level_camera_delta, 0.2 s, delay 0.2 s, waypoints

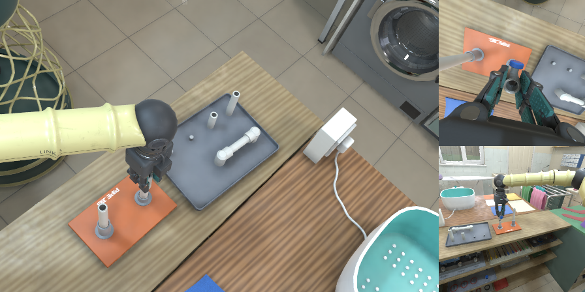R 21 948 411, 0 100 0, 69 0 73, 26. Camera 1103, 17 87 46, 98 -19 0

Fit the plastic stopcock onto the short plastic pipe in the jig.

R501514501500500500474
